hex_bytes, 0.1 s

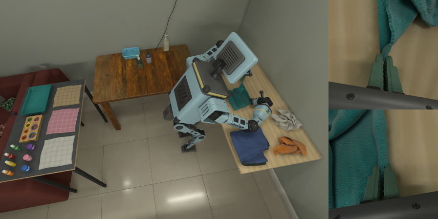R 802 1389 1012, -21 71 68, 95 -1 31, 5. L 753 1343 1231, 1 100 -10, -100 1 1, 3. Base. Camera 2207, -3 83 55, 100 4 0

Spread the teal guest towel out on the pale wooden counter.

800800800800800800F5D8007BD7FD8117FF775FFF800800800
